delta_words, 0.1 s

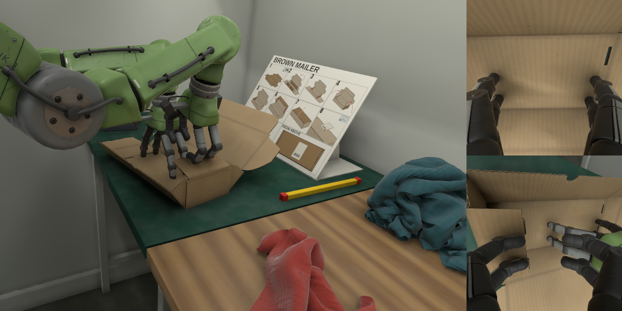R -77 282 698, -20 95 23, -66 -31 68, 46, tips 18 -31 128, 18 31 130, -18 31 131, -18 -31 129. L -147 356 792, 1 100 0, -66 0 75, 126, tips 18 75 146, 18 -73 147, -18 -73 147, -18 75 146. Base. Camera 371, 4 38 93, 100 -9 0

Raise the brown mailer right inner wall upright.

R right 11 up 20 near 11 tipnear 2 close 1t501501504i500500501m500500500r500500502 L left 7 up 9 near 1 tipnear 1 ccw 1 tipleft 1 close 4t499495502i500505502m500501501r500497501 B500500501
